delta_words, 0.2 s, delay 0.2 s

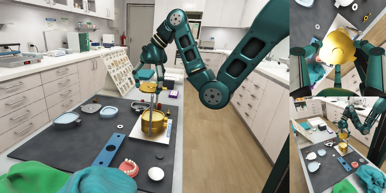R 38 196 593, 0 100 2, 99 0 -15, 90, tips 0 -53 152, 48 28 152, -45 26 152. Base. Camera 1287, 2 38 93, 100 -5 0

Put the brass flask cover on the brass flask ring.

R right 13 down 69 near 3 cw 3 close 15t500535491i456474484m543475483 B500500500
